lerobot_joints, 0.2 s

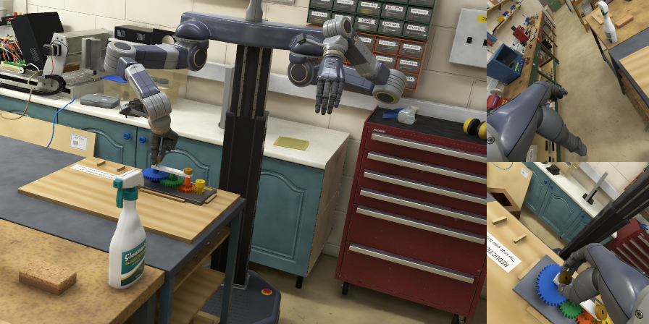R joints 30 89 -105 69 116 -107 -139, 431 -206 108, -2 -7 -100, -100 2 2, 20, tips 15 27 124, 24 61 126, 6 63 125, -10 43 56, -22 42 51. L joints 66 94 -49 108 81 -99 38, 448 277 360, 0 0 -100, -100 0 0, 96, tips 15 12 123, 21 -106 124, 4 -106 125, -13 -107 122, -28 -104 102. Torso joints 648. Base. Camera 2034 261 724, -93 -11 -34, -16 98 11
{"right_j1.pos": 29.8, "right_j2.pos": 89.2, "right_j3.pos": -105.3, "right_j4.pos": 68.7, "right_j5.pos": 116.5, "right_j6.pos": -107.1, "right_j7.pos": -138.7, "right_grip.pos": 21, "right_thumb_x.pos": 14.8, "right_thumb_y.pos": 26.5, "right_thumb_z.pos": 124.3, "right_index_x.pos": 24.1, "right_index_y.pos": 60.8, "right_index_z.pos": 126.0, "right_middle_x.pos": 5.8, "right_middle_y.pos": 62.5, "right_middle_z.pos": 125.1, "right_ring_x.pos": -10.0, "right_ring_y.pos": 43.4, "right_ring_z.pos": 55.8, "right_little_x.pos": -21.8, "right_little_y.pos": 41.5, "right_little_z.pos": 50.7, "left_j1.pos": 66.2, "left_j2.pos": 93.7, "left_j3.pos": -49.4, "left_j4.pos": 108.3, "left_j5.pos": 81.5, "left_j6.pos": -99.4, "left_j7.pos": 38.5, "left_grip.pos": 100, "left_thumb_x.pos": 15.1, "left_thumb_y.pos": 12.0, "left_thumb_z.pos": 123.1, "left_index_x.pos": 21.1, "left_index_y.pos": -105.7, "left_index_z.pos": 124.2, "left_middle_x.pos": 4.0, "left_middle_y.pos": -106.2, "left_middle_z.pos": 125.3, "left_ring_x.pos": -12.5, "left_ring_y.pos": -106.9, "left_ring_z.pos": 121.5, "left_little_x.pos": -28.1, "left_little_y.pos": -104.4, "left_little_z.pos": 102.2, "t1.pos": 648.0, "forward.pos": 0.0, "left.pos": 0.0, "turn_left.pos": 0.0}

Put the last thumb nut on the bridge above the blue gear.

{"right_j1.pos": 29.8, "right_j2.pos": 88.7, "right_j3.pos": -105.5, "right_j4.pos": 68.6, "right_j5.pos": 116.0, "right_j6.pos": -106.7, "right_j7.pos": -138.8, "right_grip.pos": 6, "right_thumb_x.pos": 15.9, "right_thumb_y.pos": 39.1, "right_thumb_z.pos": 121.4, "right_index_x.pos": 22.4, "right_index_y.pos": 52.1, "right_index_z.pos": 123.2, "right_middle_x.pos": 5.7, "right_middle_y.pos": 58.6, "right_middle_z.pos": 123.5, "right_ring_x.pos": -10.1, "right_ring_y.pos": 43.6, "right_ring_z.pos": 55.6, "right_little_x.pos": -21.4, "right_little_y.pos": 41.5, "right_little_z.pos": 50.7, "left_j1.pos": 66.2, "left_j2.pos": 93.7, "left_j3.pos": -49.4, "left_j4.pos": 108.3, "left_j5.pos": 81.5, "left_j6.pos": -99.4, "left_j7.pos": 38.5, "left_grip.pos": 100, "left_thumb_x.pos": 15.1, "left_thumb_y.pos": 12.0, "left_thumb_z.pos": 123.1, "left_index_x.pos": 21.1, "left_index_y.pos": -105.7, "left_index_z.pos": 124.2, "left_middle_x.pos": 4.0, "left_middle_y.pos": -106.2, "left_middle_z.pos": 125.3, "left_ring_x.pos": -12.5, "left_ring_y.pos": -106.9, "left_ring_z.pos": 121.5, "left_little_x.pos": -28.1, "left_little_y.pos": -104.4, "left_little_z.pos": 102.2, "t1.pos": 648.0, "forward.pos": 0.0, "left.pos": -0.1, "turn_left.pos": 0.0}
